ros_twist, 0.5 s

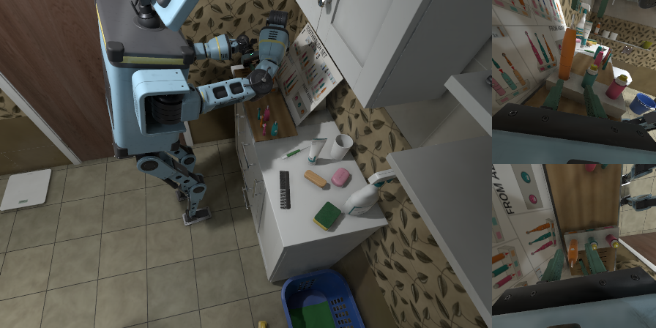R 562 17 187, 3 0 -100, -99 12 -3, 41. L 551 126 68, 8 -97 -21, -100 -7 -1, 40. Base. Camera 11 -904 974, 23 50 -84, 92 -39 1

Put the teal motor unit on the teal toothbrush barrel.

right_twist: {linear: {x: -0.108, y: -0.244, z: -0.041}, angular: {x: -0.03, y: 0.03, z: 1.68}}
right_gripper: {position: 0.041}
left_twist: {linear: {x: -0.062, y: -0.029, z: -0.001}, angular: {x: 0.00, y: 0.00, z: 0.00}}
left_gripper: {position: 0.040}
cmd_vel: {linear: {x: 0.000, y: 0.000}, angular: {z: 0.000}}
